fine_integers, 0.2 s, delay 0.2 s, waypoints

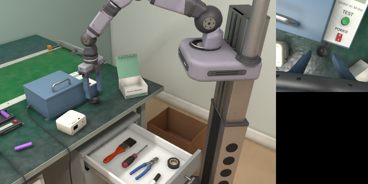R 545 -105 825, 0 0 -100, -58 -81 0, 74. Camera 405 1030 1512, -6 -85 -52, -100 7 0
54489,-10461,82520,29878,-9643,42,7383

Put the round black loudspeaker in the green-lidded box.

54673,-10608,80924,29862,-9682,168,7383
